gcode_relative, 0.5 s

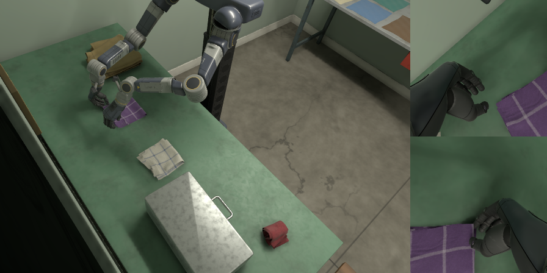R 583 -102 828, -38 27 -88, 71 -53 -47, 17, tips 15 31 124, 21 63 125, 4 63 125, -13 63 122, -28 65 110. L 612 65 879, -10 -5 -99, -99 8 10, 21, tips 15 -29 124, 21 -65 125, 4 -65 125, -13 -66 122, -28 -68 109. Base. Camera 946 981 2041, -44 -40 -80, -76 64 10

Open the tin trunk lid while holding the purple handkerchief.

T1 G91 G1 X20.6 Y-8.6 Z7.3 A-1.8 B-7.3 C4.3 S18.4
T1 M100 (index) 0.2 1.0 0.1
T1 M100 (little) -0.1 0.9 0.0
T2 G91 G1 X0.0 Y0.0 Z0.0 A0.0 B0.0 C0.0 S21.0
